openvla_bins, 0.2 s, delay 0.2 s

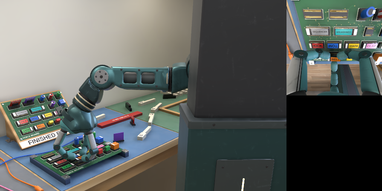R -177 179 928, -2 96 29, 95 -7 30, 21, tips 0 -20 135, 15 9 136, -16 9 137. Base. Camera 469, 2 -96 -28

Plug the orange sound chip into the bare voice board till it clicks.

127 131 130 130 122 124 11 128 128 128 128 128 128 128 128 128 128 128 128
